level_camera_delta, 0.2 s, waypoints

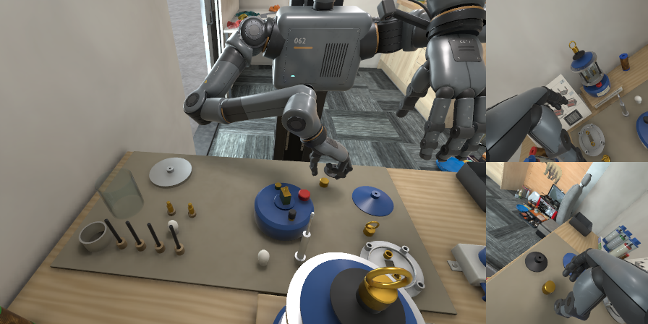R 234 482 499, 0 100 -1, 100 -1 -9, 45, tips 17 16 123, 26 77 125, 6 78 125, -13 40 67. L 284 222 328, 0 100 0, 8 0 100, 96, tips 17 13 122, 29 -106 123, 6 -107 125, -18 -107 121. Base. Camera 562, -1 66 75, 100 2 0

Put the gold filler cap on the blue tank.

R510506510500487501501t500500500i500500500m500500500r500500499 L500500500 B500500500
